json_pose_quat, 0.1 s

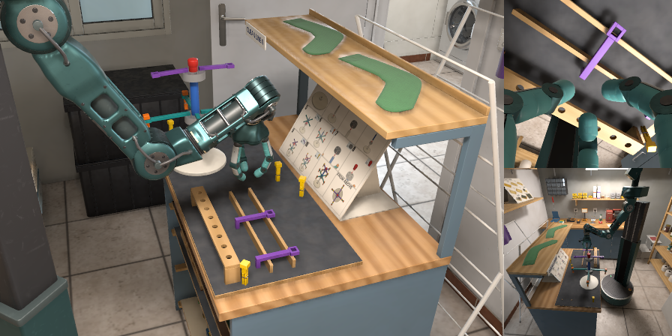R 447 -211 177, 1 0 -100, -63 -77 -1, 29, tips 0 -23 152, 20 12 153, -20 11 152. Base. Camera -533 -722 834, 77 39 -51, 46 -89 1
{"arm": {"position": [0.447, -0.211, 0.177], "rotation": [0.004, -0.942, 0.336, -0.003], "gripper": 0.029, "thumb": [0.000, -0.023, 0.152], "index": [0.020, 0.012, 0.153], "middle": [-0.020, 0.011, 0.152]}, "base": [0.000, 0.000, 0.000]}

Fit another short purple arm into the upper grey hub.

{"arm": {"position": [0.420, -0.249, 0.154], "rotation": [0.001, -0.940, 0.342, -0.001], "middle": [-0.020, 0.012, 0.152]}}
